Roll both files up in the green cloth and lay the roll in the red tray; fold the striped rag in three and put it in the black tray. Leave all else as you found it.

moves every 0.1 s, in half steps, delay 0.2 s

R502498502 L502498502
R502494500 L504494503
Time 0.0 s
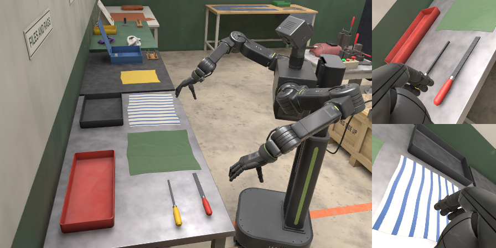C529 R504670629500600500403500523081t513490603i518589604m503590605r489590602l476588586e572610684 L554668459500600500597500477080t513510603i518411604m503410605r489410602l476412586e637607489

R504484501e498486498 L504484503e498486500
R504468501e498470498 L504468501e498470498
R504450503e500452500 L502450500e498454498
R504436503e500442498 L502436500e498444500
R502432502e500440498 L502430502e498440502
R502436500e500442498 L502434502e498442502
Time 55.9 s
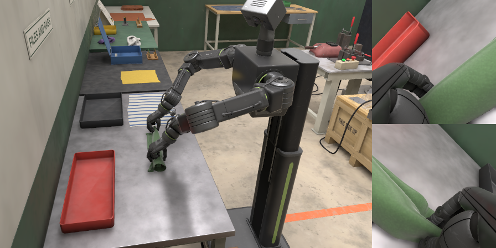C529 R463702590500600500401500484003t513527606i522541605m508544606r492534551l482533546e515632660 L471701530500600500599500516032t513492604i520448604m505448604r492465549l482466544e514617472

Rr500501498 Lt501479497i499509498
Rl500501499 Lt501478497i499509498m499507498
Li498509498
R498490500r500501499 L498490498t502478497i498509498m500506498
R494470499l500501499 L494474497t502478496i498508497m500506498
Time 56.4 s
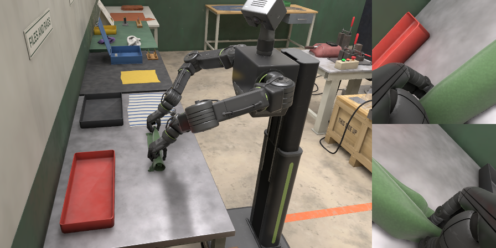C529 R463702590500600499401500484003t513527606i522541605m508544606r492534548l482534543e515632660 L471701530500600500599500516023t512490604i520453604m505454603r492464547l482465543e514617472

R492452497 L492452497t501480496i499510497m500509497
R492440497r499501499 L492440497500500502500t501479496i499511497
R496450497 L494448497m499510497
Re494482501 Lt501478495i497512496m499511496
Lt501477495i497512496
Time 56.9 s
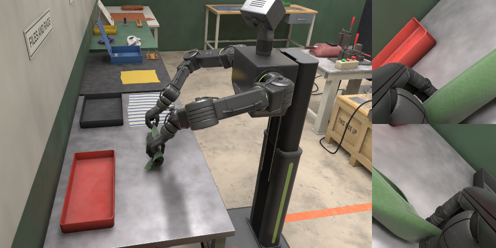C529 R462693590500600500401500484002t512528606i521541605m508543606r491536547l482535542e514629661 L470693530500600500599500516022t513487605i521453606m505453605r492464546l482465543e515612470

Lm499512495
Lt502476495i497513495
hold
Lt502475495
Lm500512494
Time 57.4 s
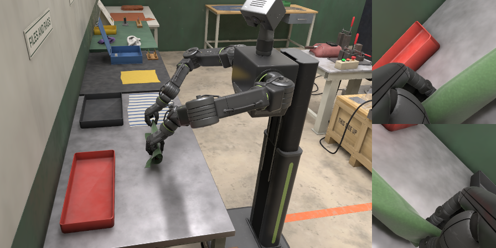C529 R461692590500600500401500484002t512528606i521541605m507543606r491536547l482535542e514627661 L469692530500600500599500516022t513489605i521455606m504454606r492464546l482465543e515611470

hold
hold
Li496512496
hold
Lt501473494
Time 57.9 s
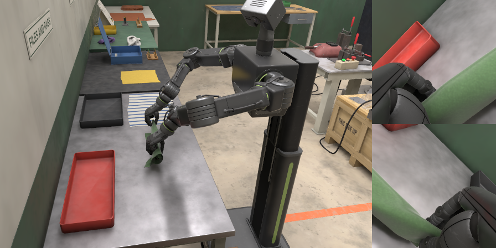C529 R461692590500600500401500484002t512528606i521541605m507543606r491536547l482535542e514627661 L469692530499600500599501516022t513489605i521455606m504455606r492464546l482465543e515611470

Li497512495m501512495
hold
Lt502472494i497513495
Li496513495m496512494
hold
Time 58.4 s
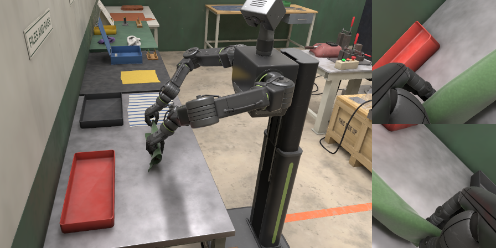C529 R461692590500600500401500484002t512528606i521541605m507543606r491536547l482535542e514627661 L469692530500600500599501516021t513489605i521456606m508455606r492464547l482465543e515611470

Lt502470494i494513495m497514494
hold
hold
R488478498 L488478496t502468493e497480504
R473458494 L475458494
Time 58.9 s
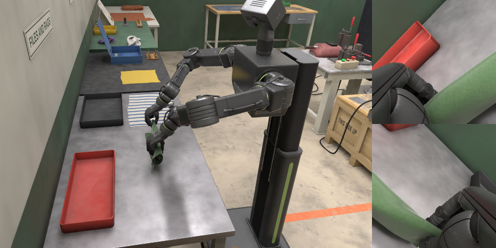C529 R461692590500600500401500484002t512528606i521541605m507543606r491536547l482535542e514627661 L469692530499600500599501516021t513491605i523458605m504457607r492464547l482465543e515611470

R461444492 L463444492m500513493
R461442492 L461442492
R473458494 L473456494
Lt501467493
hold
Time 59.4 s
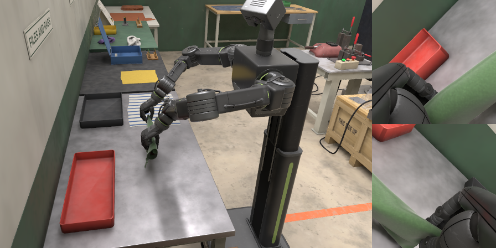C529 R455684589501600500401500484002t512528606i521541605m507543606r491536547l482535542e512624660 L463683529500600500599500516021t513491605i523458605m505457607r492464547l482465543e515606470

hold
hold
hold
Li493512495
hold
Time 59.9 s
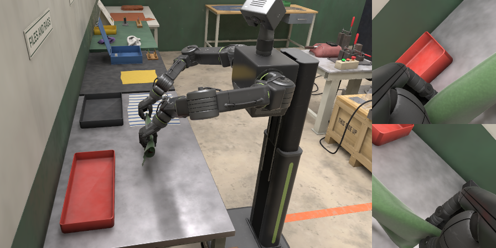C529 R454682589500600500401500484002t512528606i521541605m507543606r491536547l482535542e511623660 L462681529500600500599500516020t513491605i523458606m505457607r492464547l482465543e515605470

hold
B502504500
B508514500
B516527501
B522539502
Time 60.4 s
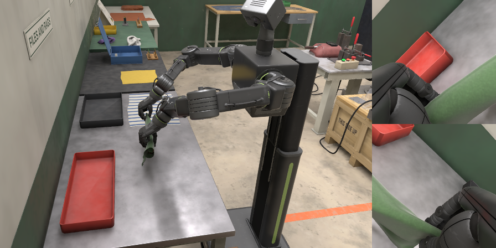C529 R453682587500600499401500484002t512528606i521541605m507543606r491536547l482535542e510624657 L461681527499600499599501516020t512490606i522458606m505458607r492464547l482465543e514605467

R498498488 B525545502
B525545501
B522538501
Lt502472494i495511495m499511494 B515526501
Lt501478497i496508497m500508496r500500501l500500501 B507512501
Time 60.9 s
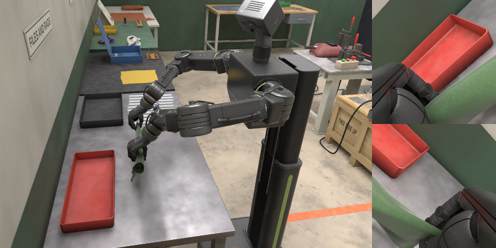C529 R444682560501600500401501483002t512528606i521541605m507543606r491536547l482535542e501623633 L452682500500600500599500517020t512490606i522458606m505458607r492464547l482465543e506605443

Lt501479497r500501503l500500502
Li497508497l501501502
Lr500501503l501501502
hold
Ll500500501
